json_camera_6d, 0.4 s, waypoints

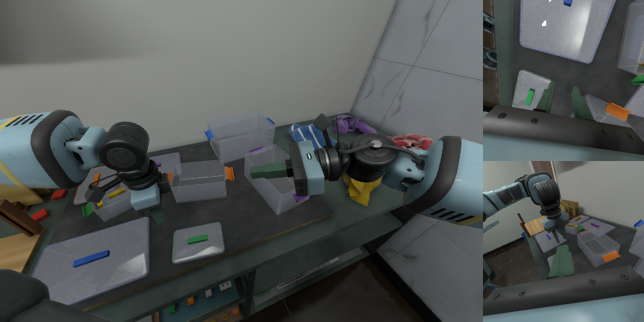R 31 24 374, -96 14 23, 9 -64 76, 0. L -210 132 458, 0 76 65, -38 -60 70, 32. Base. Camera 484, 0 -76 -64
{"right": {"position": [0.031, 0.024, 0.374], "rotation": [-0.253, -0.754, -0.606, 0.094, -0.642, 0.761], "gripper": 0.000}, "left": {"position": [-0.210, 0.132, 0.458], "rotation": [-0.924, 0.247, -0.292, -0.382, -0.598, 0.705], "gripper": 0.032}, "base": [0.000, 0.000, 0.000]}

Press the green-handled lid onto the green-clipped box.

{"right": {"position": [0.032, 0.024, 0.374], "rotation": [-0.253, -0.754, -0.606, 0.094, -0.642, 0.761], "gripper": 0.000}, "left": {"position": [-0.115, 0.178, 0.443], "rotation": [-0.975, 0.148, -0.168, -0.224, -0.629, 0.745], "gripper": 0.032}, "base": [0.000, 0.000, 0.000]}
